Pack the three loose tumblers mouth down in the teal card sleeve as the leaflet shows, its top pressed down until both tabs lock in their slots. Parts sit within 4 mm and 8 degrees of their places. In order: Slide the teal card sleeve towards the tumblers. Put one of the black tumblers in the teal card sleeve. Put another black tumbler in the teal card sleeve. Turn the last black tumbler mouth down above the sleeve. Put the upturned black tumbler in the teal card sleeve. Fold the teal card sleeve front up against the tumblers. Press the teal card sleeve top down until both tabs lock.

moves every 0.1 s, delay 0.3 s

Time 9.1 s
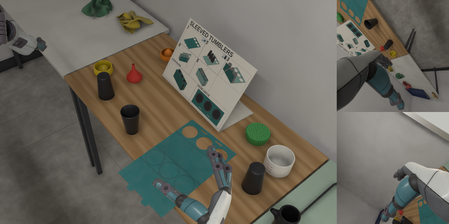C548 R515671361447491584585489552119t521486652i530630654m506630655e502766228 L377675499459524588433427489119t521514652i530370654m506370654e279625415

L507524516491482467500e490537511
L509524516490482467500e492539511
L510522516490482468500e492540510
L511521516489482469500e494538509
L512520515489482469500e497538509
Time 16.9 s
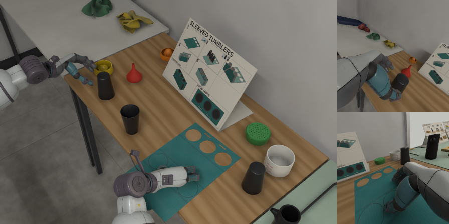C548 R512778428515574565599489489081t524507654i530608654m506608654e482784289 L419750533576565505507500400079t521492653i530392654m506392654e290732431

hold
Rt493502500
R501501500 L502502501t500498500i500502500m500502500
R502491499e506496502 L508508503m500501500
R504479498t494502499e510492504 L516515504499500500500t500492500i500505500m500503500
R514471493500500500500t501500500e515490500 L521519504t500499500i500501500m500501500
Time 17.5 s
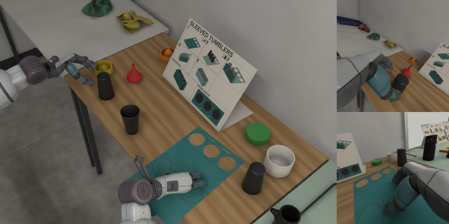C548 R515777424515574565599489489080t522507653i530608654m506608654e483784285 L419750533576565505507500400079t521492653i530392654m506392654e290732431

R527469487502500501500t505499500e518489494 L522519503t500495500i500504500m500503500
R536472481502499502500e521489486 L520517501t499500500i500502500m500501500
R541473478502499502500e522488483 L515512501t500496500i500505500m500505500
R543474478503500502500e521487482 L508507500t500496500i500505500m500505500
R543475478503500502500t501500500e520486481 Li500505500m500505500
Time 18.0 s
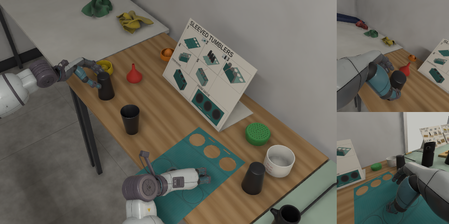C548 R522767421516574566599489489079t518509653i530608654m506608654e489781285 L427758535576565504506499400072t522487653i530396654m506395655e299740433

R544476479503500502500e520486482 L500500500t500496500i500505500m500505500
R546478480503500501500e519486483 Lt500496500i500505500m500505500
R549484484503500502500e517486485 Li500505500m500505500
R551491488503499502500e514487488 Lt500501500i500505500m499500500
R549503495503500502500e510491493 Lt500499500i500501500m500501500
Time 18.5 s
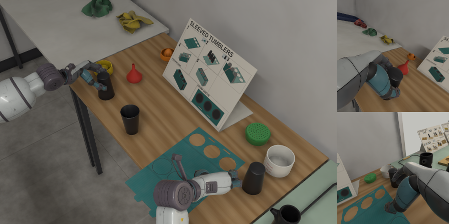C548 R545752410512571569599494489079t521508653i530608654m506608654e500773276 L431761535576565505507500400060t522482653i530403654m506401655e304743433

R543512502503500501500e506495499 Lt500491499i500503499m500503499
R533515505503500501500e502498502 Lt501483498i500507499m500505499
R523512504e501499502 Lt501481497i500510498m500506498
R511507502
R503503501 L499498500t501482497i500512498m500508498
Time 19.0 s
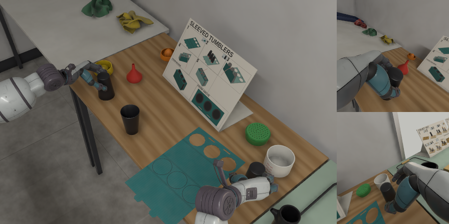C548 R571750406508568573599498490079t521508653i530608654m506608654e508767272 L431761535576565505507500400056t522482653i530407654m506404655e304743433

L500487500
L501474498e498488506
L505464492e498485507
L509459486500501500500
L512455482500502500500
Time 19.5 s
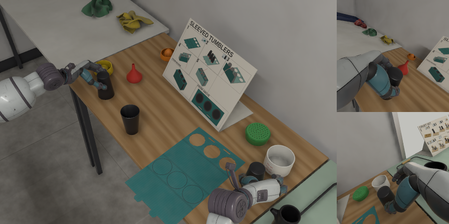C548 R577754408508567574599499490079t521508653i530608654m506608654e508766272 L431759535576565505507500400053t522479653i530407654m505404654e303742433

L514454480500502500500
L517456476500502500500
L520461471500503500500
L524470466500503500500e511495507
L527479461500503500500
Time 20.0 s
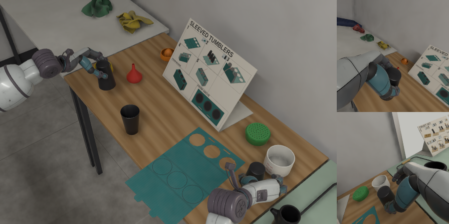C548 R577754408508567574599499490079t521508653i530608654m506608654e508766272 L436737527576565504505500400052t522479653i530409654m505404654e304736437

L529489458
L529496456499502500500
L530499456499503500500
L530500456e522511501
L530500456500502500500e523510501
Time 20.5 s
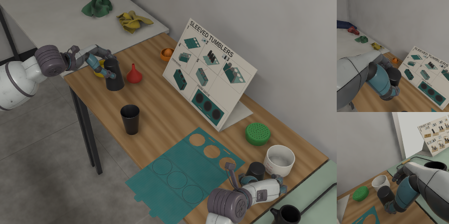C548 R577754408508567574599499490079t521508653i530608654m506608654e508766272 L450722508576565501501500400051t522479653i530409654m505404654e311736440

L530500456500502500500e526511500
L530500456500502500500
L530500456500503500500
L530501455
L530503456500502501500e533511497
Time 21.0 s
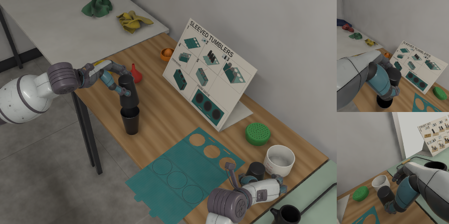C548 R577754408508567574599499490079t521508653i530608654m506608654e508766272 L466722484576565498498500400051t522479653i530409654m505404654e324742440

L529510457500502501500e530512495
L527518460500502500500e526516491
L524529464e520521486
L520537469499501500500e513523484
L517542473e508523482
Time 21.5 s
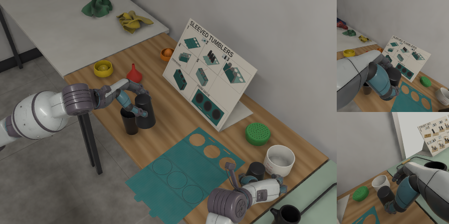C548 R577754408508567574599499490079t521508653i530608654m506608654e508766272 L483724460576565496494500400051t522479653i530409654m505404654e341750438

L515542477e505522482
L512537483e502519484
L508532488e499515487
L503521495e497509492
L500513498e496505496
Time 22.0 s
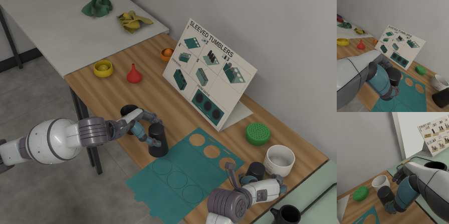C548 R577754408508567574599499490079t521508653i530608654m506608654e508766272 L494743444576565494493499400051t522479653i530409654m505404654e349761430

L500505500
hold
hold
hold
hold
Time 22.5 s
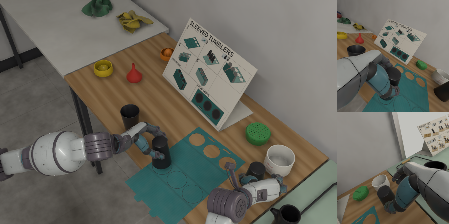C548 R577754408508567574599499490079t521508653i530608654m506608654e508767272 L496754441576565494493499400051t522479653i530409654m505404654e348766425

R501507507t500503500i500497500m500497500 L501505498501500502500
R503514514501501501500t500506500i500496500m500498500 L503510496502500503500
R503518518t500502500i500498500m500499500 L504513495502500503500
R503517519t500502500i500497500m500497500 L504512496501500503500t500487498i500508499m501506499
R502515517t500504500i500495500m500495500 L502509497501500502500t500496500i500503500m500502500
R501511513t500505500i500495500m500495500 L500505499t500501500i500499500m500499500
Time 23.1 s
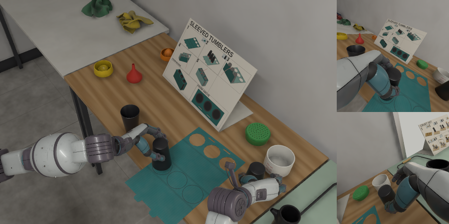C548 R578757410508566574599500489075t521511653i530606654m506606654e507767275 L497756440574567495493501400051t522479653i530409654m505404654e349767425

R501506506t500505500i500495500m500495500
R500502502t500504500i500495500m500495500 Li500499500m500499500
Rt500504500i500495500m500495500 Lt500501500i500499500m500499500
Ri500495500m500495500 Lt500503500i500497500m500497500
Rt500499500i500495500m500495500 Lt500507500i500491500m500493500
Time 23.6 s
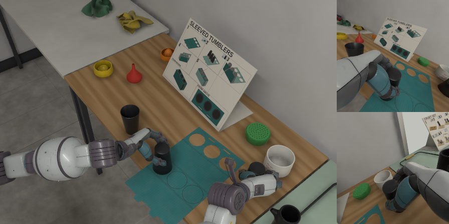C548 R579763418508566574599500489064t522516653i530600654m506601655e504768281 L498760439572569496493502400055t522481653i530407654m505403654e350768424

Ri500495500m499500500 L498499500t500508500i500489500m500492500
Rt500504500i500499500m500499500 L491491501i500492500m500495500e493494505
Rt500512499i500497499m500498499 L482482502m501499500e487490509
Rt501519498i500493499m500494499 L473474507t500501500e480486512
Rt501518497i500490498m500494498 L467472512e473483514
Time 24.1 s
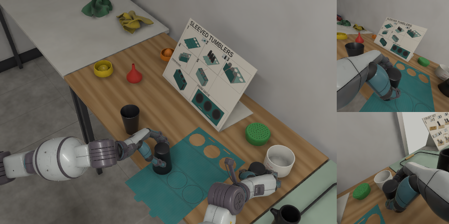C548 R579764418508566574599500489057t522517653i530593655m506595655e504768281 L498760439572569496493502400069t522487653i530399654m505396654e350768424

Rt500518497i500488498m500492498 L466473524t500504500i500496500m500496500e468479516
R499498500 L468478533499501501500t500507500i500492500m500492500e466476516
R498488500e505495499 L470480538t500507500i500492500e465474514
R493477501500499500500 L469480539499501500500e464474512
R476479501500498500500 L469482540e463474510
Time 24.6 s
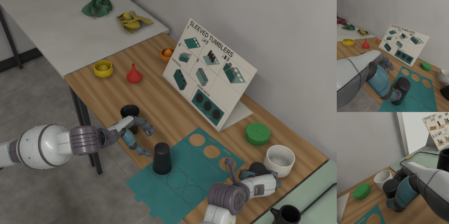C548 R579764418508566575599500489053t522521653i530593654m505596654e504768281 L483747444572569496493502400075t522490653i530395654m506394654e337760430

R459487502500497500500 L469485540500501500500e463474508
R450493503500497500500 L469491541500501500500e463475505
R447496503500497500500 L470500542e465478501
R446498504500496500500 L477515536500501500500
R446498504499496501500 L485526528
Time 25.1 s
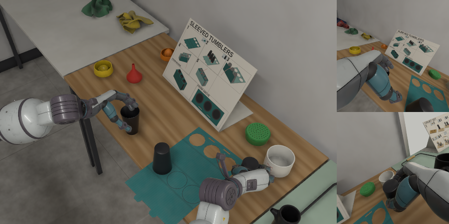C548 R569756418507566575600500491053t522520653i530592654m505596654e505768281 L466738465572569494491501400089t522497653i530387654m506387654e318746436

R446498503499496501500e488511502 L491528520
R446498503500496500500e488510502 L494521513
R447497503500496500500e487510504 L497511506
R449497503500496500500e486509506
R458503504500497501500e487509505
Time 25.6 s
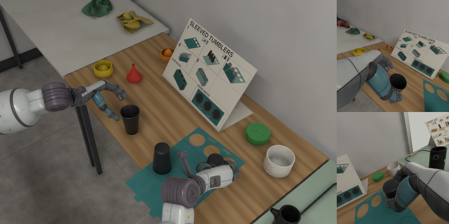C548 R539754420502566575600500497053t521520653i530592654m505596654e497775280 L455746483572569493489500401090t522497653i530387654m506387654e304740434

R469508505499498501500
R483510504
R493509503500499500500
R499506501 L500500500
hold
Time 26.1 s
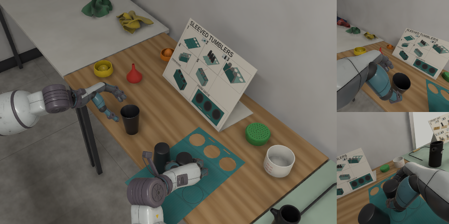C548 R515754421498566575600500502053t521520653i530592654m505596654e490781282 L454749484572569493490501401090t522497653i530387654m506387654e303741434

hold
hold
hold
R498505502t502518498 L507507500499500500500t500498500i500501500
R495510504499500500500 L515514499t500494500i500504500m500502500
R495513504 L519519498499501500500t500498500i500502500
